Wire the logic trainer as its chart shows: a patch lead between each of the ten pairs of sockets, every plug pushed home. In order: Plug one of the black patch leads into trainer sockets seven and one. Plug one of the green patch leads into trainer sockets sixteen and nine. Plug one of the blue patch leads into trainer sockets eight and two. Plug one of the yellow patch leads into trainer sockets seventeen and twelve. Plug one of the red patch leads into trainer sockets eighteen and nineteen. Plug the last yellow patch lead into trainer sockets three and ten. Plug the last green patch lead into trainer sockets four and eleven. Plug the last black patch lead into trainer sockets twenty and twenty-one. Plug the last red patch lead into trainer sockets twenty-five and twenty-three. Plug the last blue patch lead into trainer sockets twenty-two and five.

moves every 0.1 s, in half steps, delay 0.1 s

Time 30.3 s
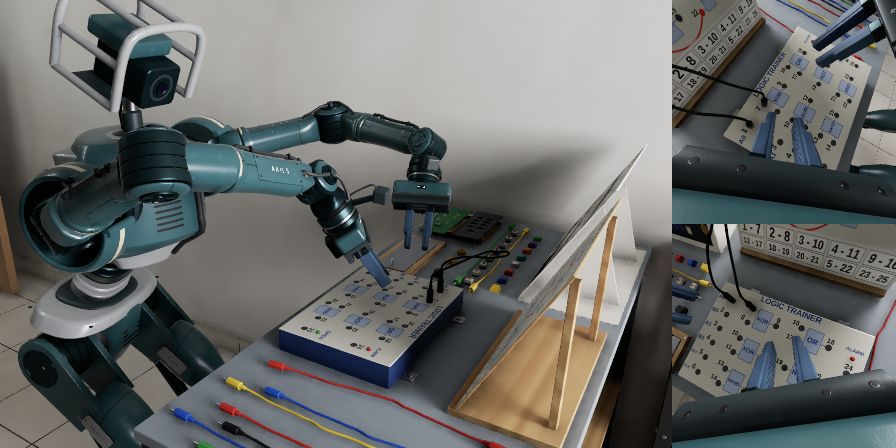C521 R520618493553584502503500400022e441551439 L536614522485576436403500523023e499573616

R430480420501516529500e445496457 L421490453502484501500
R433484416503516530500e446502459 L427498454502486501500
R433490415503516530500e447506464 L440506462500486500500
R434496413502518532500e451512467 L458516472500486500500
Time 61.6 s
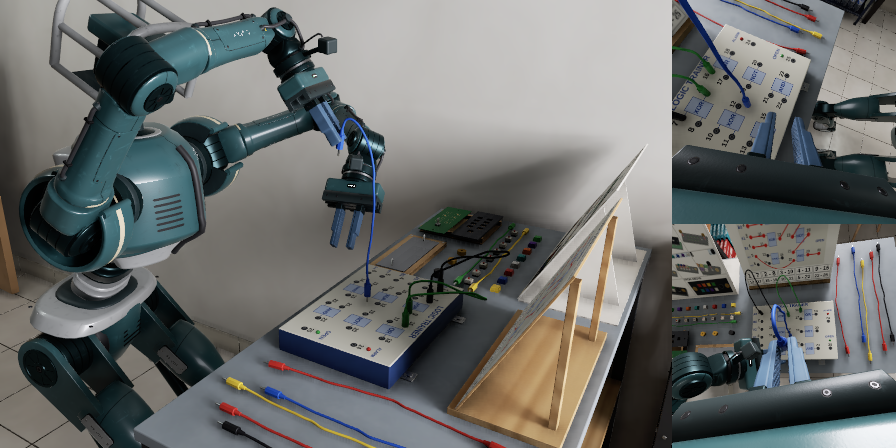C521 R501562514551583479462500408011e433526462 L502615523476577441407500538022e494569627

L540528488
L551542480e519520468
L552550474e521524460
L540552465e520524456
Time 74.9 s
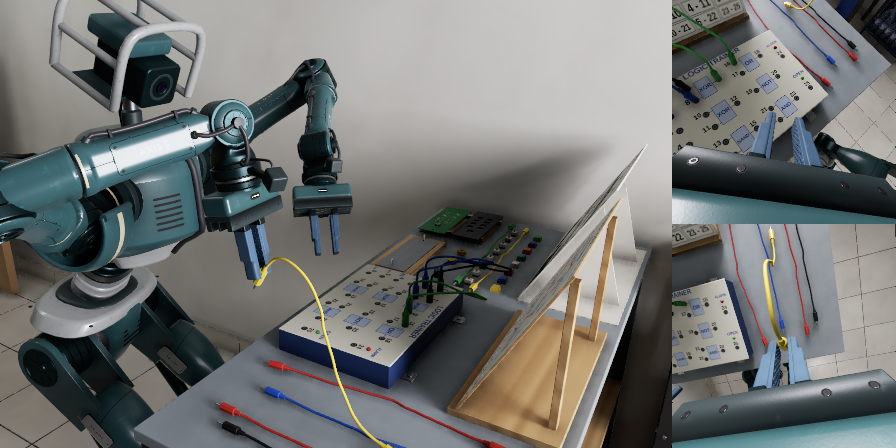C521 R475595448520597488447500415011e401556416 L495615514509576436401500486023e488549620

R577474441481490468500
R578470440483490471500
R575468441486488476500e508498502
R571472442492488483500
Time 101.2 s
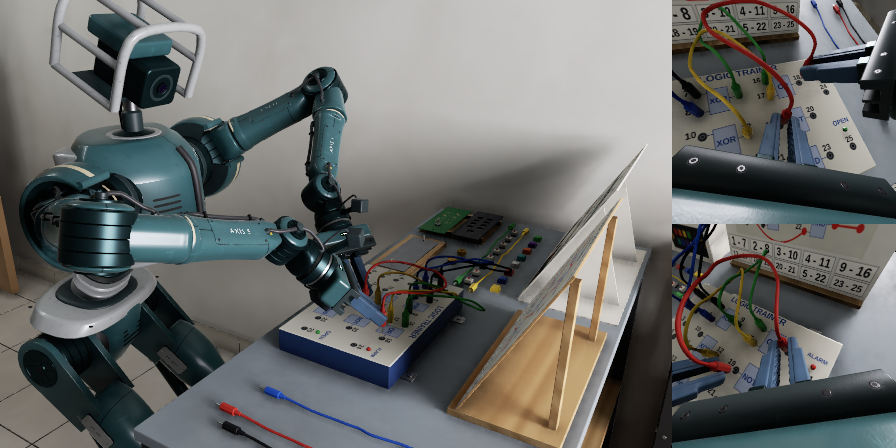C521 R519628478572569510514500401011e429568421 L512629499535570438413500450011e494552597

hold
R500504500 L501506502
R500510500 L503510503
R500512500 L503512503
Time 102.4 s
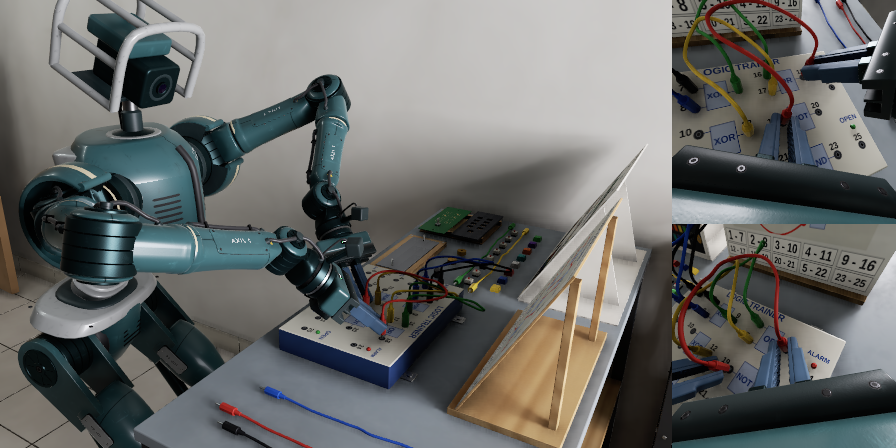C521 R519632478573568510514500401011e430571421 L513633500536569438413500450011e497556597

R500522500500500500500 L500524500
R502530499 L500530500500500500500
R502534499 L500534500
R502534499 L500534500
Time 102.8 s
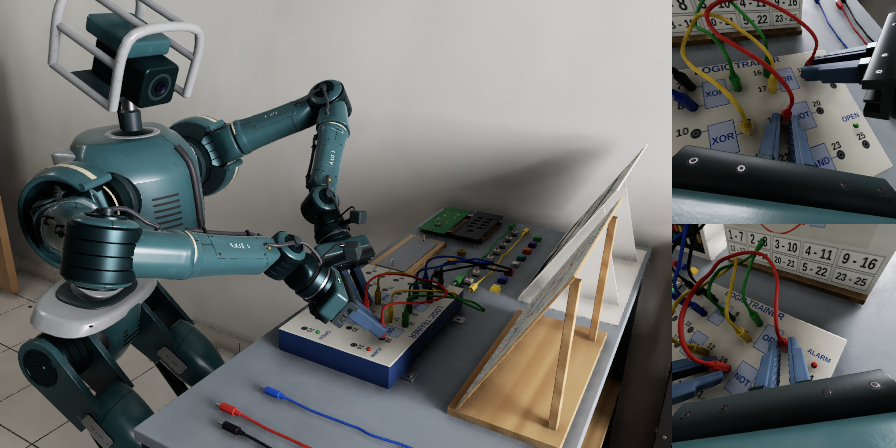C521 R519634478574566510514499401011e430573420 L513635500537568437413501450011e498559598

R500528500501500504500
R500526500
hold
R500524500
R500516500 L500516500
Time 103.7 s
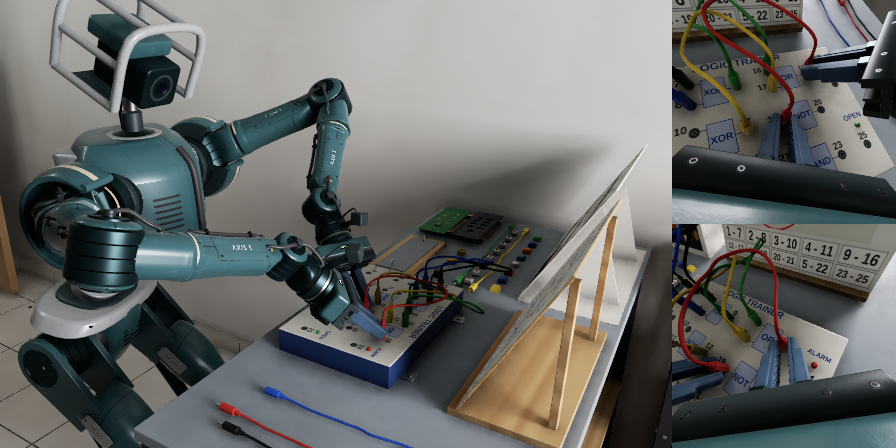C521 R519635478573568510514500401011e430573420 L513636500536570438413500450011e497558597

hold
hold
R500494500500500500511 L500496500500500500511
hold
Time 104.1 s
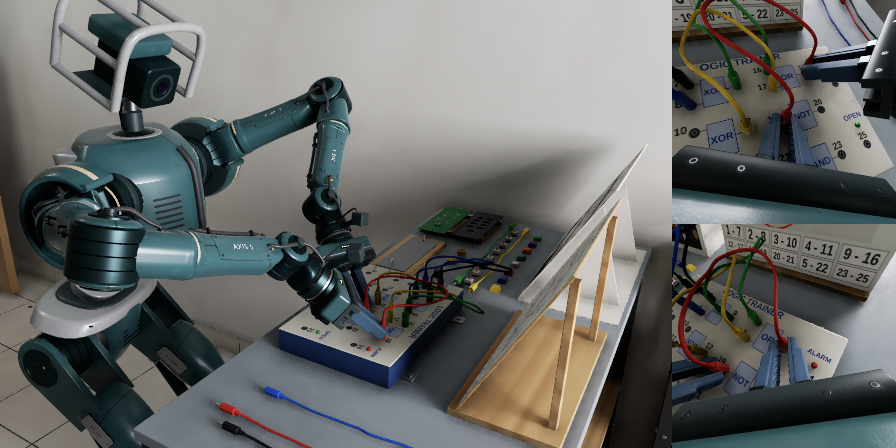C521 R519635478572568510514500401012e431572421 L513636500536570438413500450011e497557597

hold
hold
R490496497 L496494507
R476480496e479484493 L489478520
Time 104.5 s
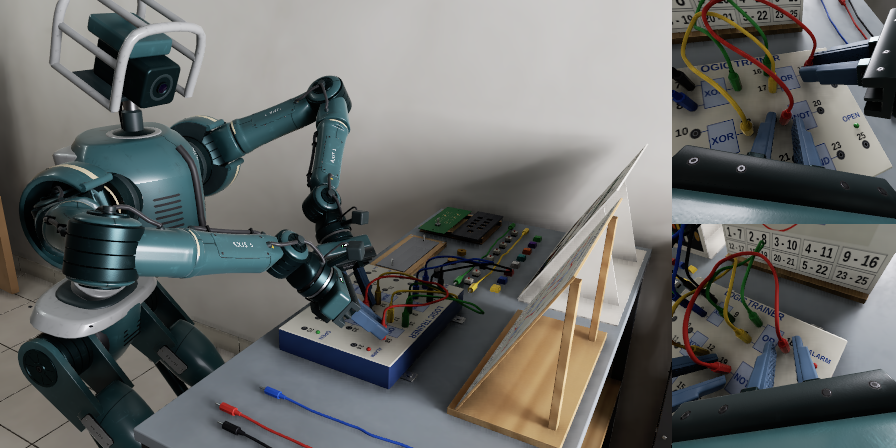C521 R519634478572568510514500401022e430572421 L513635500536570438413500450022e497557596

R464460497e468476490 L482460530
R453446496e453472484 L479444542
R446434492e442470483 L475432547
R444426494e438472484 L473426547e457450561
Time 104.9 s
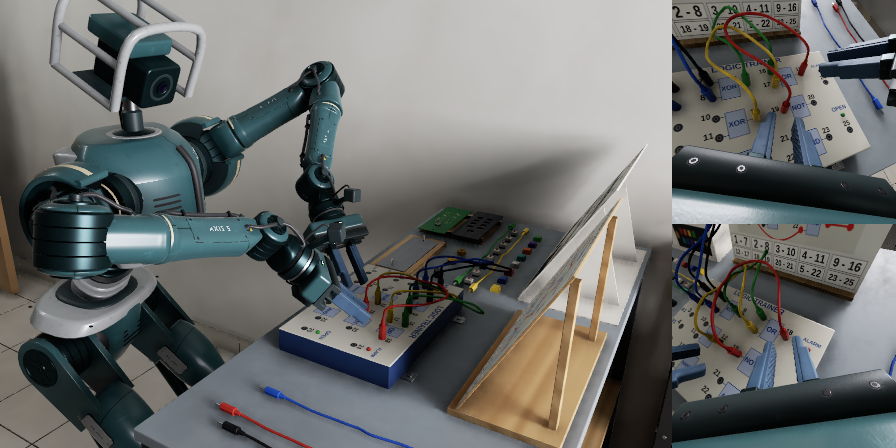C521 R510624477572568510514500401022e423567418 L508625507536570438413500450022e493549604

R452430496e443476487 L475430541e462466560
R462440496e454482492 L481440534
R474460495e468488496 L488458522
R488482497
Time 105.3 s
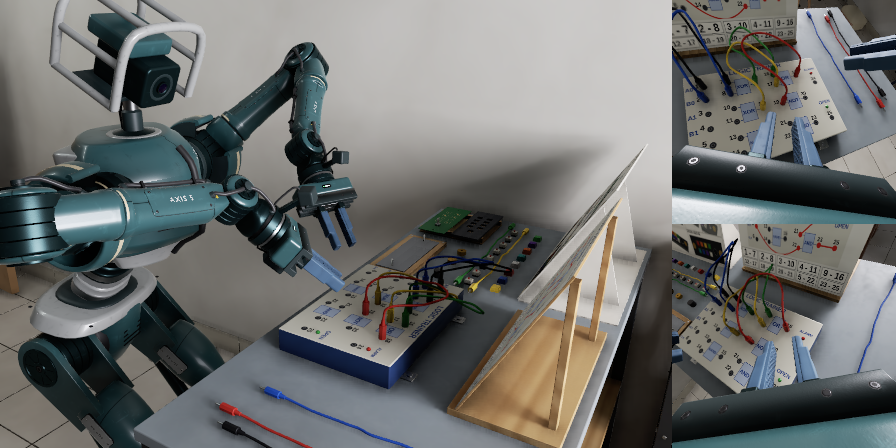C521 R500609475572568510514500401022e411562415 L503610516536570438413500450022e484540616

L500498500
hold
hold
B499501499
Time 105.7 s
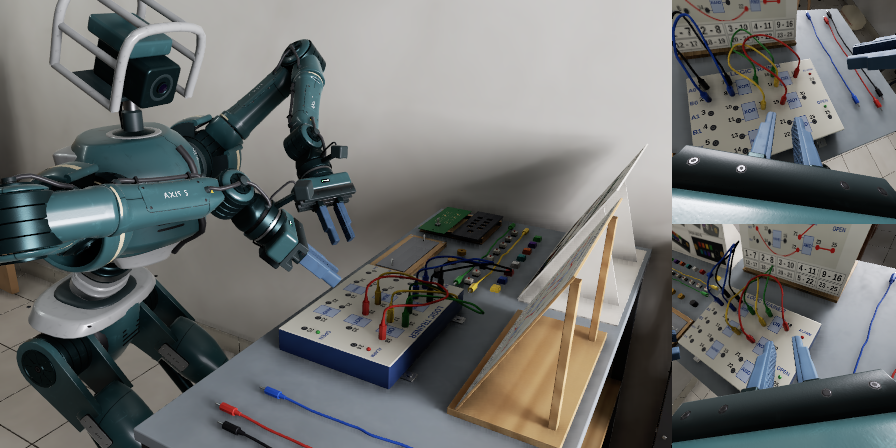C521 R500608475572568510514500401022e409561415 L503609516535570438413500450022e482539618

B499505495
B500509489
B501514482
B500519477
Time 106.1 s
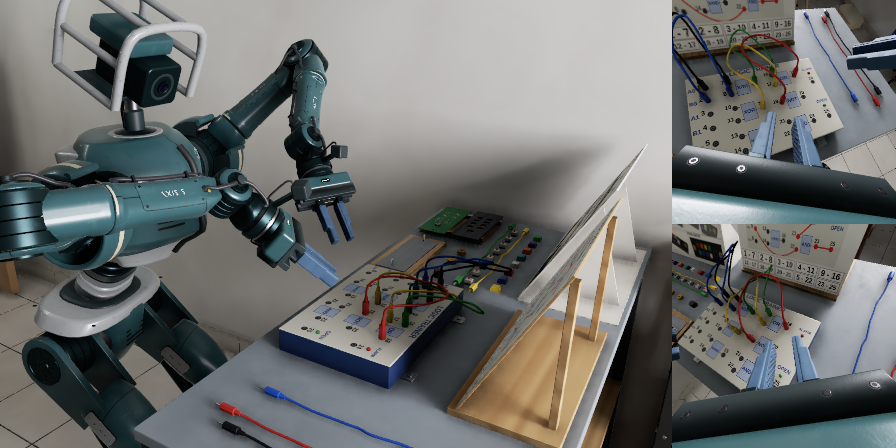C521 R499608475572568508511500401022e407561417 L503609516534570437412500452022e483539618

B500523472
B500526468
B500529464
B501532461
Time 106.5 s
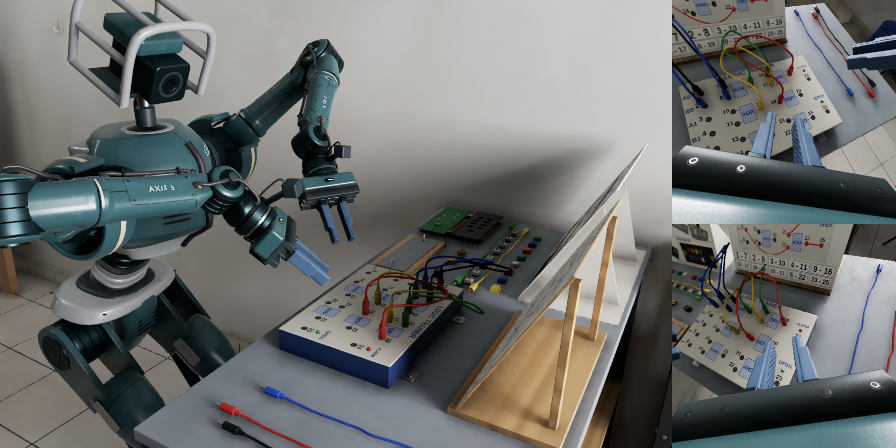C521 R495608476573568501502500400022e400561425 L504609517528570434408500461022e492539620

B501534458
B501535457
B501536456
B501537455
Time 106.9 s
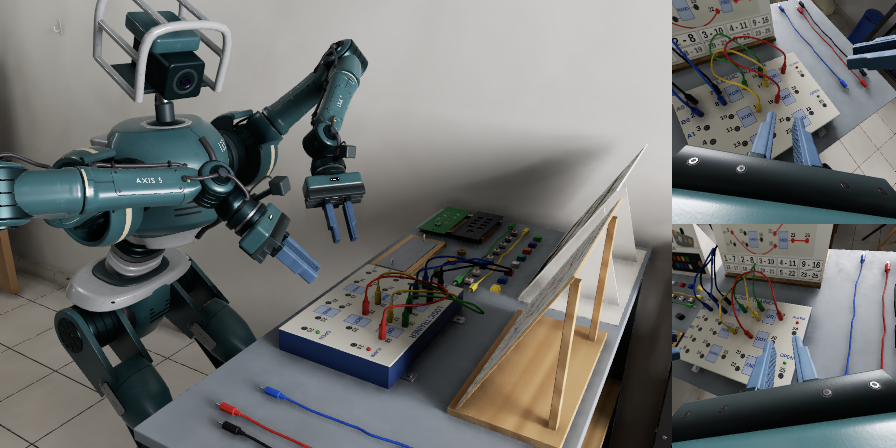C521 R491608478573568492489500401022e390561440 L504609517519570431404500473022e506539621

B500536455
B500534457
B501533460
B501531463
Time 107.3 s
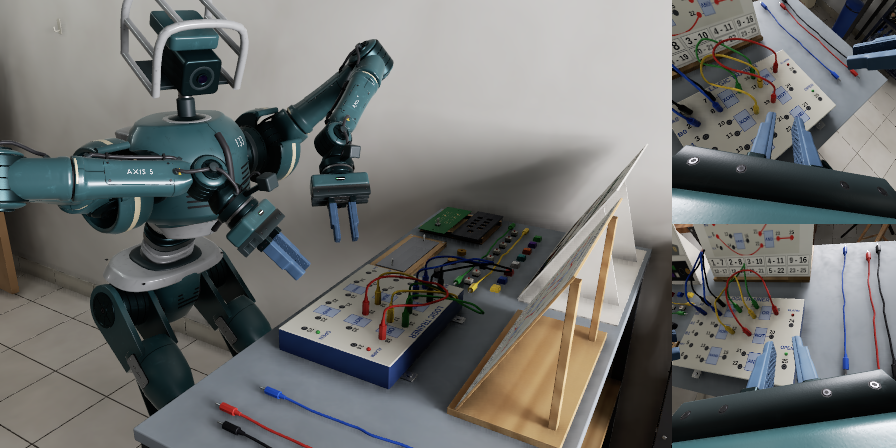C521 R486608481571568482476500403022e381561457 L505609518510570429401500486022e521539620

B500528466
B500524470
R500500500 B500520475
B500516480
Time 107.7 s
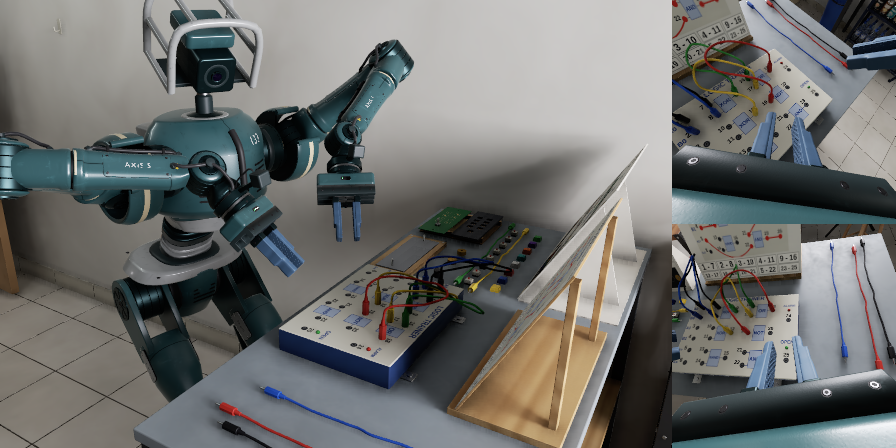C521 R484608484569568475466500406022e376561471 L506609518503570429400500496022e533539619

B500512485
L500500500 B500507491
hold
hold
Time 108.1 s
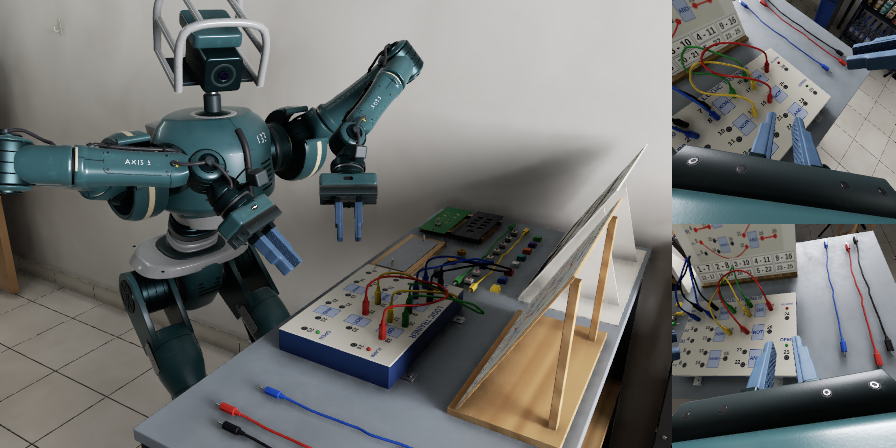C521 R483608485567568472462500407022e374561477 L506609518500570429400500500022e538539617

R501500504500498500500 L503500503
R512500526499490502500 L524502521506502500500e516516527
R524502552501480502500 L546502539513504499500e534540552
R533504571501472502500 L564504556519506499500e537552572
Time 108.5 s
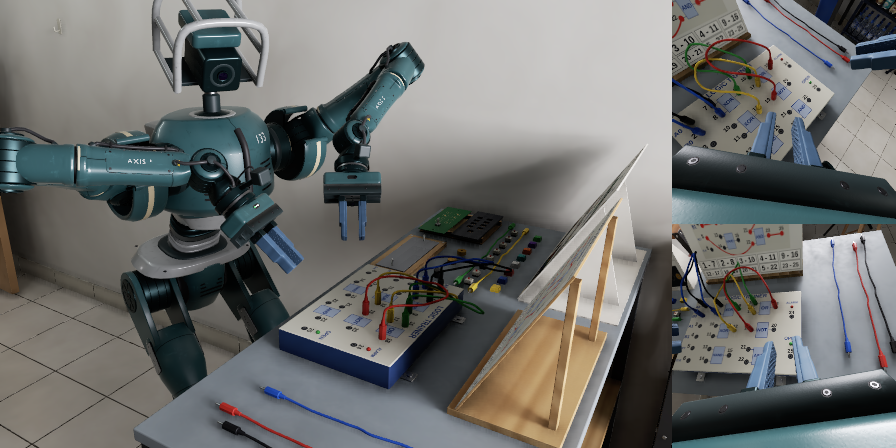C521 R484608488568569476468499405022e375561477 L509609521499572431400500501022e539540620

R535504579501468504500 L576506565523508500500
R536504586501466504500 L579506570525510498500
R539504589501466504500 L580504574525512498500
R540504587501466504500e564478506 L580504574525512498500e514552557
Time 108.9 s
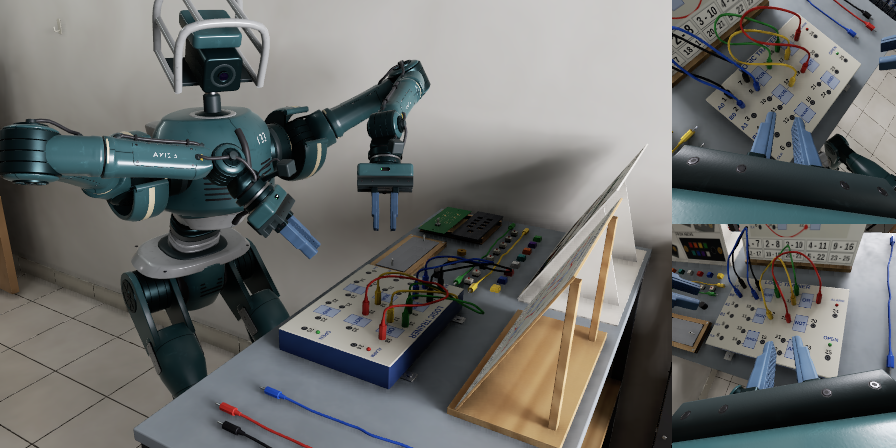C521 R492610506570571494491500400022e385557477 L526610536495583444400500508022e546552636

R538504586501466504500e566478509 L582506573526510496500e507542545
R538504586499466504500e568486509 L582506573526510494500e501526537
R536504584499464504500e570492510 L582504575526510494500e498518531
R535506579499464504500e565498511 L584506575526508494500
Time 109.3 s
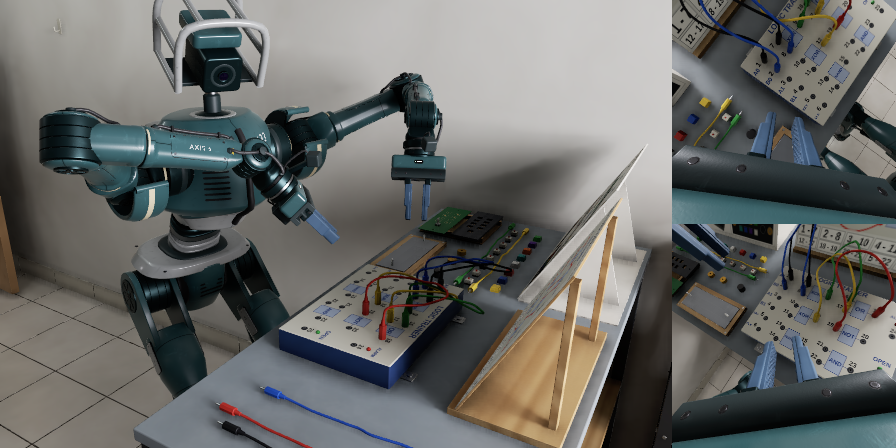C521 R500611526566574512518500402022e400553478 L543611552493592461401499517022e548561647

R531510570499466504500e562506510 L584508573527508492500e502524517
R523518554499468504500e549518502 L584506573525510492500e503522513
R516522535499470504500e536526497 L584506573525510492500e500510508
R506514516499480502500e517520496 L584510573527510492500e499504504
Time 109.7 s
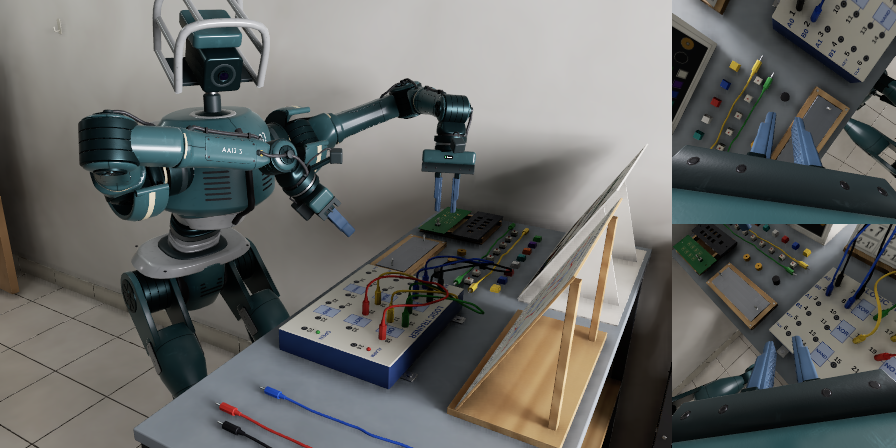C521 R506613539559576527542500409022e414554480 L561613568494597478403499524022e548566652

R501504504 L584510573527510491500e500500500
L584512575525510490500
L584514575525510490500
L584518573525508490500
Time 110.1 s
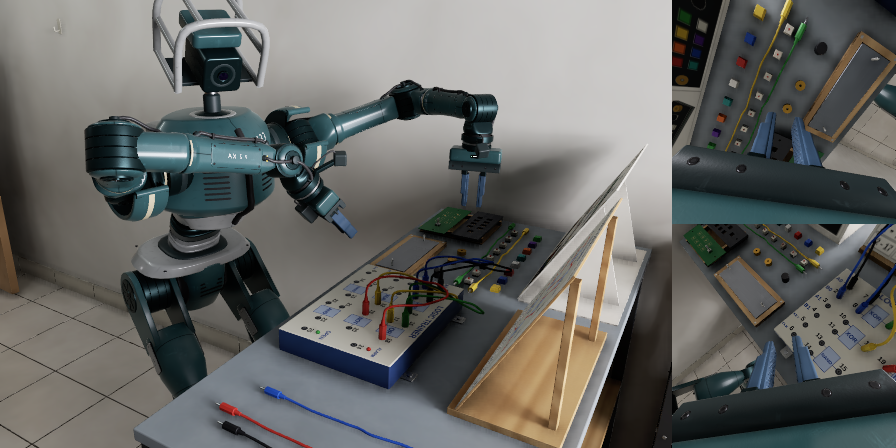C521 R507615541557576531548500412022e416557480 L579615585498600497405499532022e548567653

L585520572526508488500
L584524573526510488500
L582528573526512488500
L581530571526512486500
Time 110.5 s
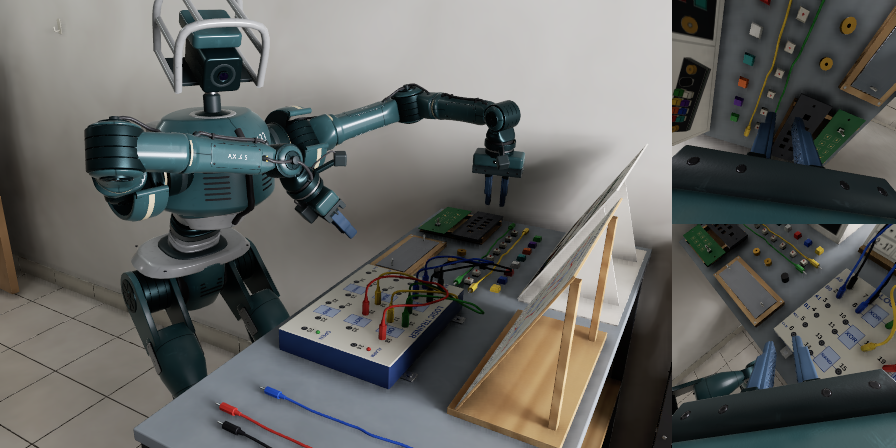C521 R507615541557576531547500412022e416557480 L597620601505599515408499539022e549569652

L581532569527512484500e509520488
L577536563527512484500
L570542557529514483500e510524486
L552538540530514481500e507522489
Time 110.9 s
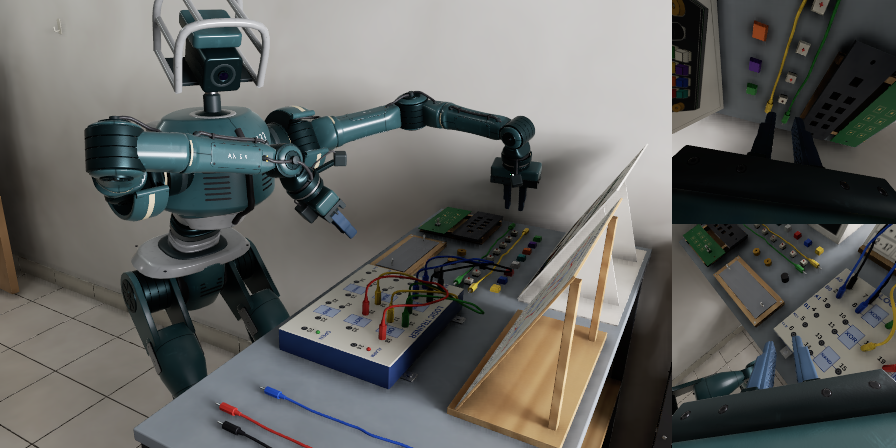C521 R507615541557576531547500412022e416557480 L614629616516593533412499547022e550573650

L535534526527514482500e506520491
L518520509516510488500
hold
L502498499501500498500
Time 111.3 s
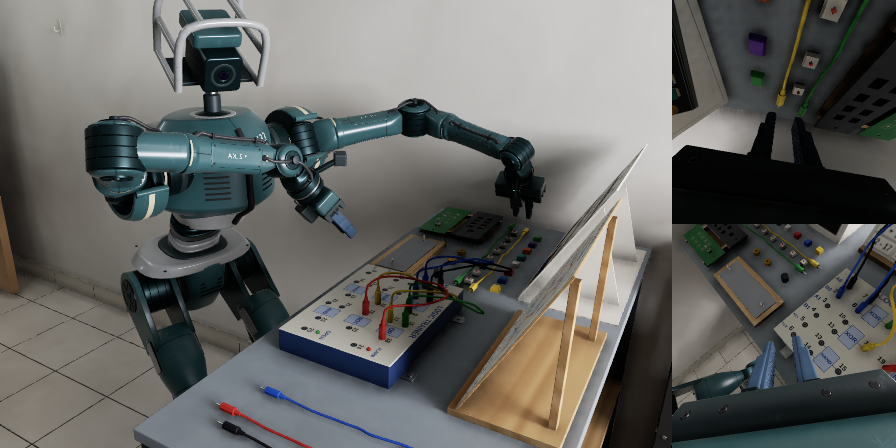C521 R507614541557576531547500412022e416557480 L620635621528585544416499554022e552577648

hold
L500500500
L500502500502500499494
L507510506513500491500
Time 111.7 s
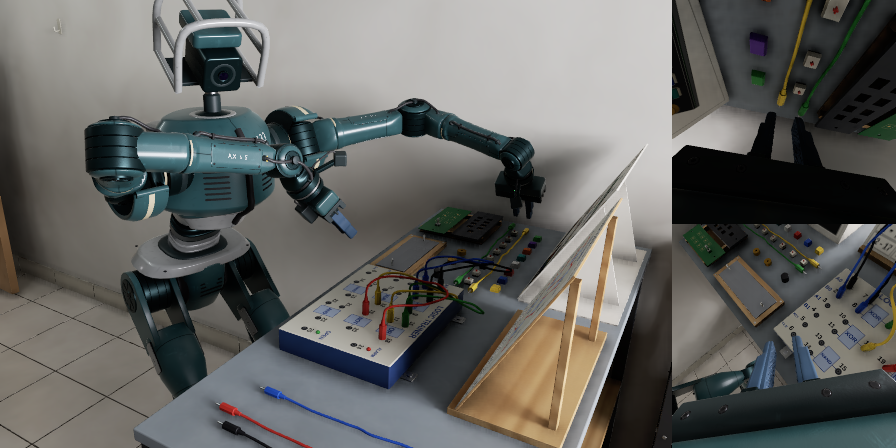C521 R507615541557576531547500412022e416557480 L620635621528585545416500554022e552577648

L513520512525500484500e506518485
L514532516527500482500
L512538516525502484500
R500500500 L508538510518502488500
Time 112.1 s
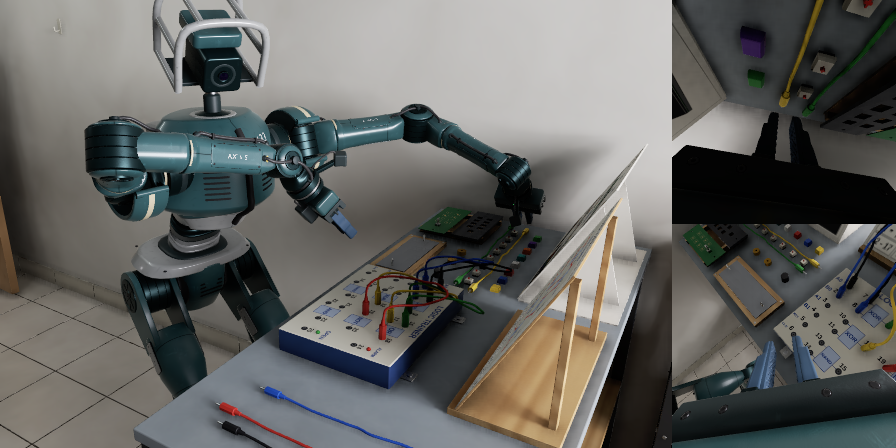C521 R507615541557576531547500412022e416557480 L623640624537572558416500554016e553580645

L503534503510500494500e505526487
L501522502
L499512502
L500510500
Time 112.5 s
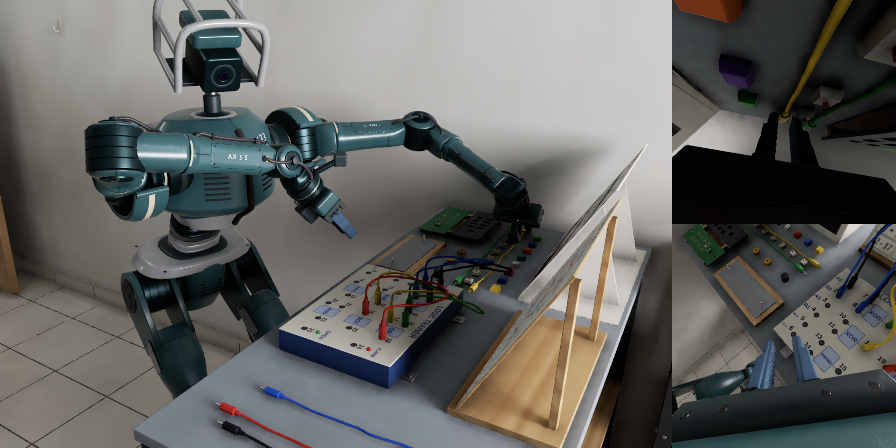C521 R507615541557576531547500412022e416557480 L624646625540567563416500554016e554584642

L498514499
L500510500
hold
hold
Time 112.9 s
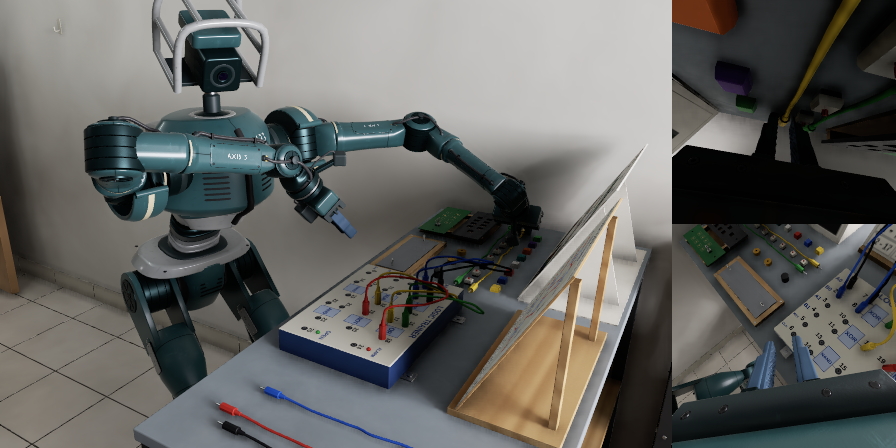C521 R507614541557576531547500412022e416557480 L623647625540566563416500554016e554585642

hold
hold
L500508500498500501484
hold
hold
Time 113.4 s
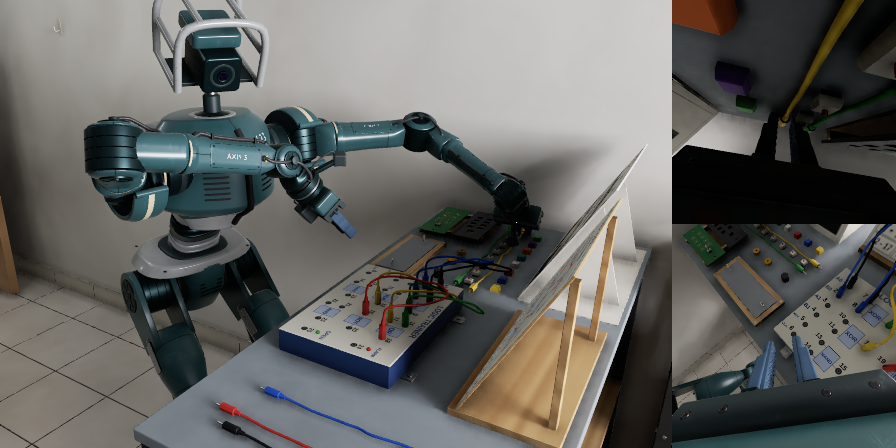C521 R507615541557576531547500412022e416557480 L623647625540566563416500554015e554585642

hold
L502504499
L502496499495500503500
L502484499490500506500
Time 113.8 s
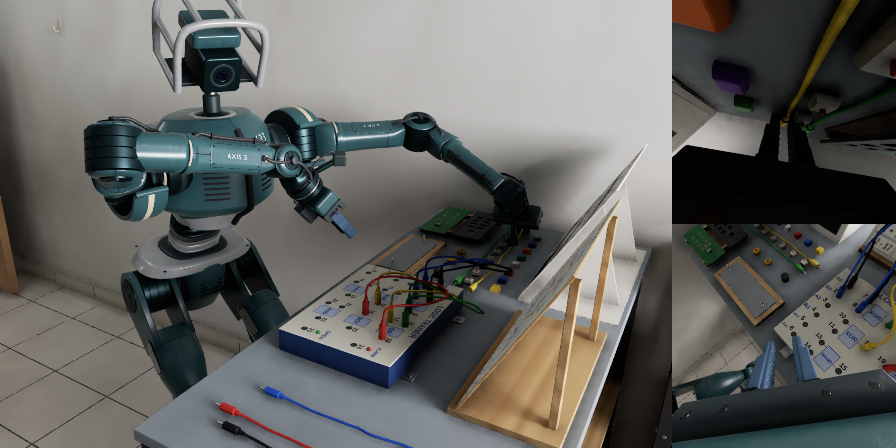C521 R507615541557576531547500412022e416557480 L623647625540566563416499554012e554585642

L502474501480500511500
L499474502473500516500
L499474502470500519500
L498476499470500521500
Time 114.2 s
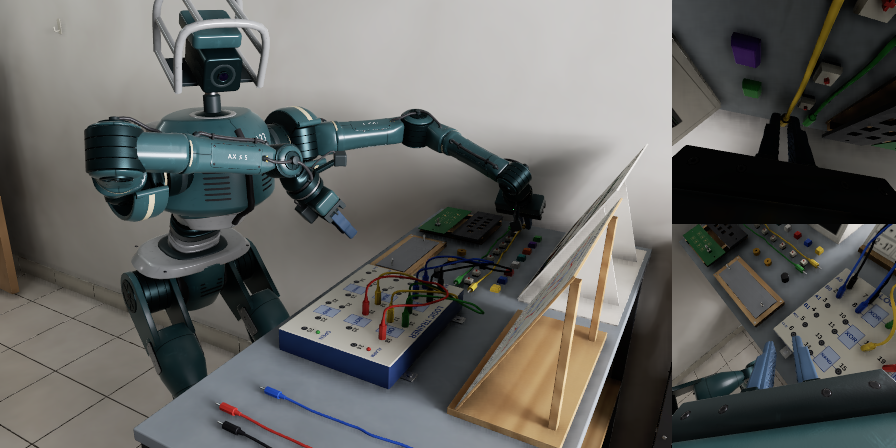C521 R507615541557576531547500412022e416557480 L623643625534578553416500554012e553583647

L499478498468500521500
L495474495470500519500
L487458480470500519500
L477438467473500518500
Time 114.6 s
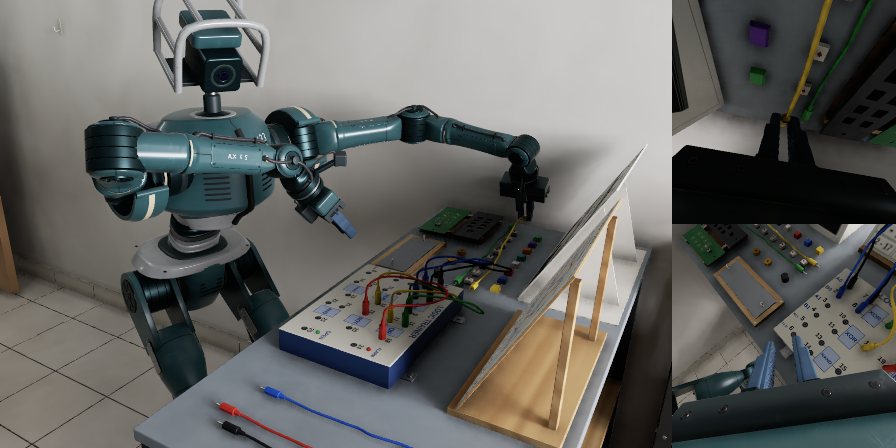C521 R507615541557576531547500412022e416557480 L623637624521592533416500554012e551582650

L475418462478500515500e497470495
L472404458480498511500
L471402453482498512500
L467408450482498514500
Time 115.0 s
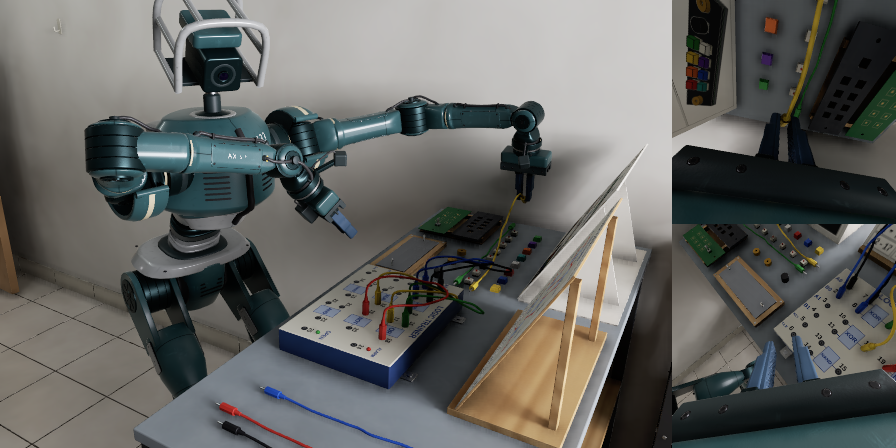C521 R507615541557576531547500412022e416557480 L618619616510598515416501554012e551576650

L461412442478496515500
L455426435476494514500
L453450428473490516500
L450470423471488517500e499492496
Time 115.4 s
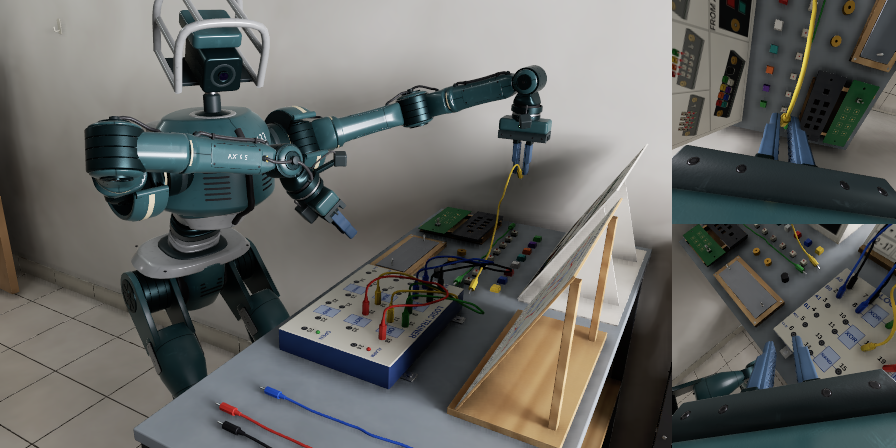C521 R507615541557576531547500412022e416557480 L609600604500600499414500551012e551570644

L448482422469488517500e498500508
L445482424467486516500e498508514
L447482426467484516500
L447478424467484514500
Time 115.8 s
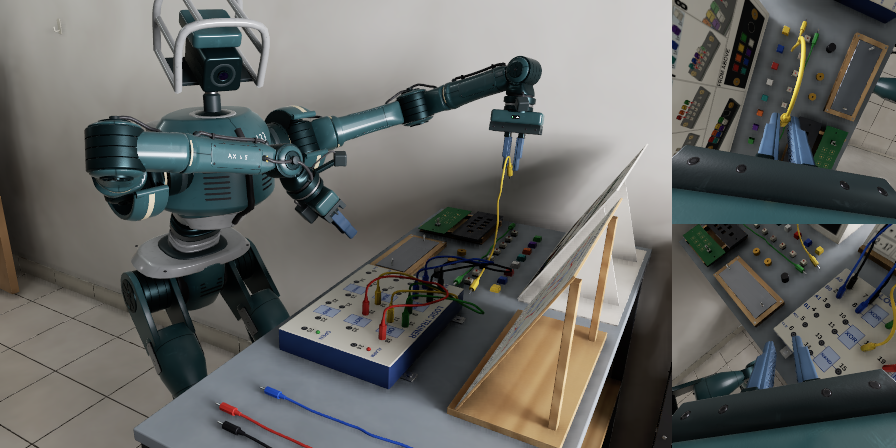C521 R507615541557576531547500412022e416557480 L597594587489596475410500543012e551570645

L443472423468484512500
L441468423471482509500
L443470423480482507500e496498509
L446466430487484503500
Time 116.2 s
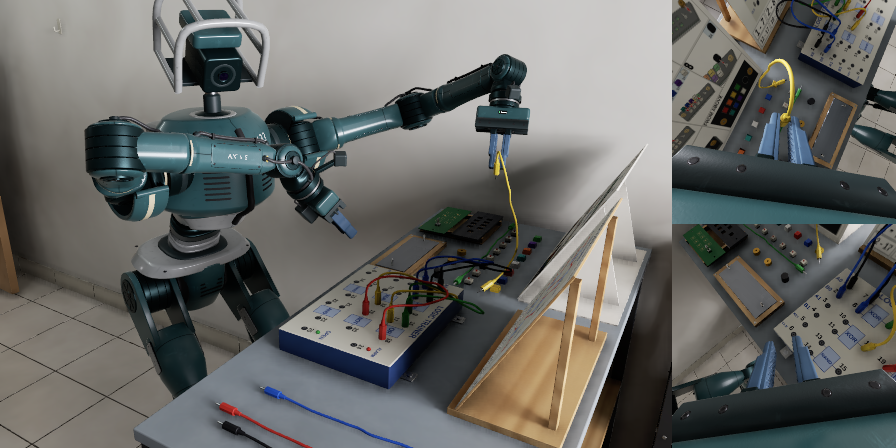C521 R507615541557576531547500412022e416557480 L585588570485587452405500530011e551573648

L452450444494484500500
L464438462498482501500
L479438478499482502500
L488444491500482500500
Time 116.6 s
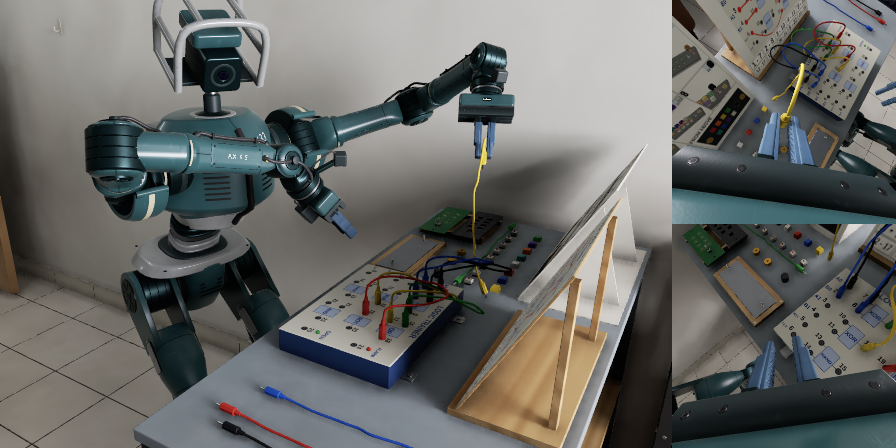C521 R507615541557576531547500412022e416557480 L575578557490584446402500518012e551568645

L490448497498482499500
L492444500500484500500e492470492
L494428500500484500500e488456484
L492420500500482500500e487456478
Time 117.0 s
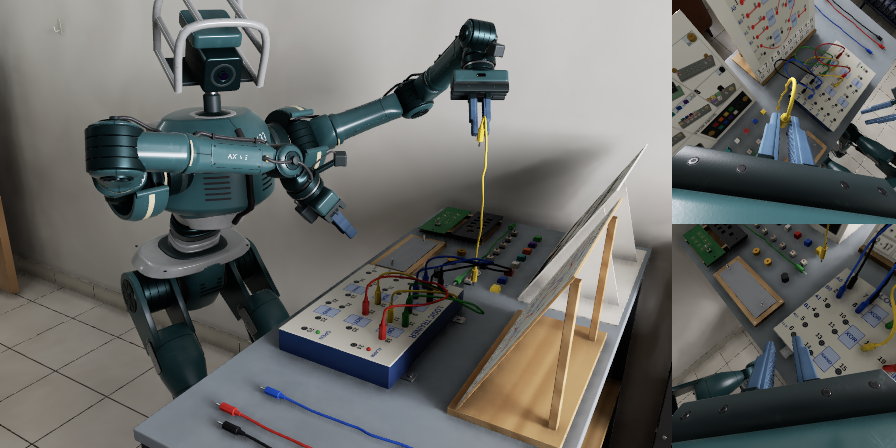C521 R507615541557576531547500412022e416557480 L572566556498583445400500504012e550562643

L490434499500482500500
L486456498500482500500
L478478496500482500500
L469494492498484499500
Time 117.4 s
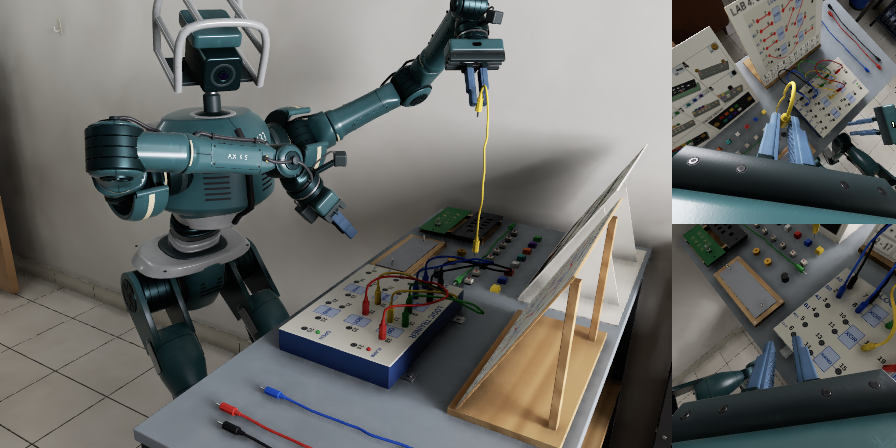C521 R507615541557576531547500412022e416557480 L570552556505584445400500490012e547555639

L459500489498484499500
L452500487500482500500
L442498485500482500500
L432498482500484500500e490480497
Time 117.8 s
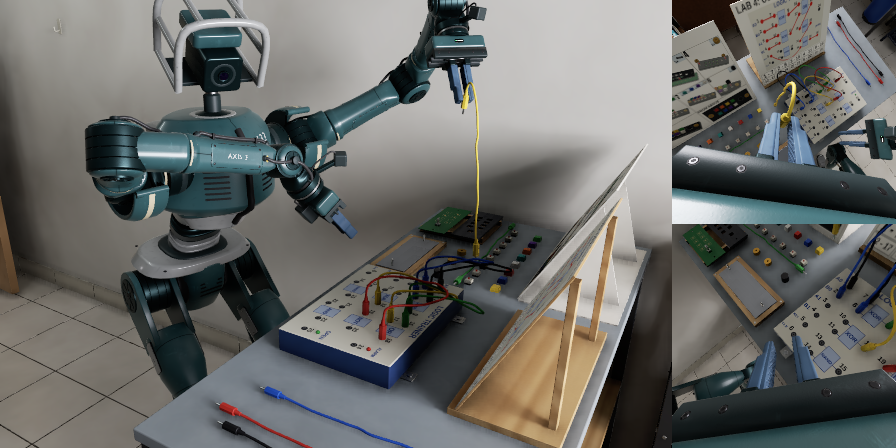C521 R507615541557576531547500412022e416557480 L561551554513583446403500477012e546553640

L424500480500484500500e487474493
L419500479499484502500e485472486
L413500475499484502500e483468479
L415500476499484502500
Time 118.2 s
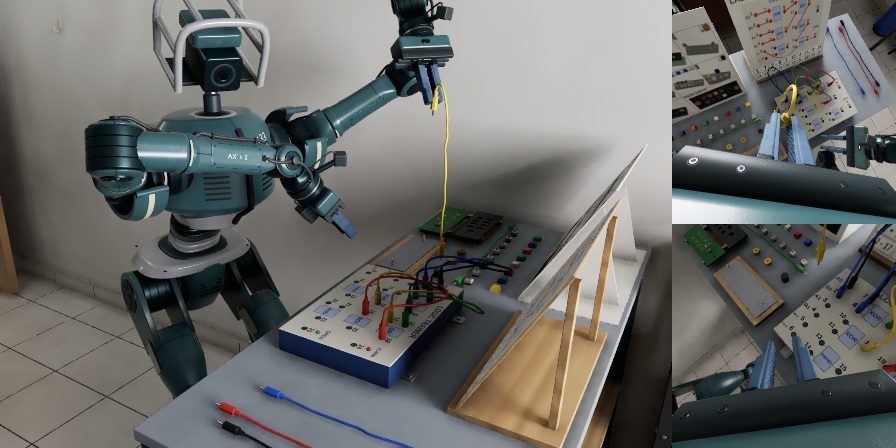C521 R507615541557576531547500412022e416557480 L545551550520583449407500464012e544548638

L421500479500488500500
L428500481500490500500
L438500484
L446504486499496502500
